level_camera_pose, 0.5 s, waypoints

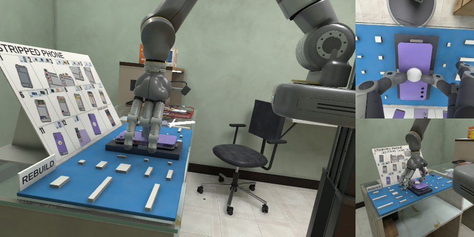R -61 186 619, 1 100 0, -12 0 -99, 30, tips 0 -29 158, 30 106 170, 0 24 160, -30 105 170. Base. Camera 240, 2 21 98, 100 -10 0
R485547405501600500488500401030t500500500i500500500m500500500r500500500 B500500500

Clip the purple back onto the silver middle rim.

R485548405500600500488500401015t500502499m500497499
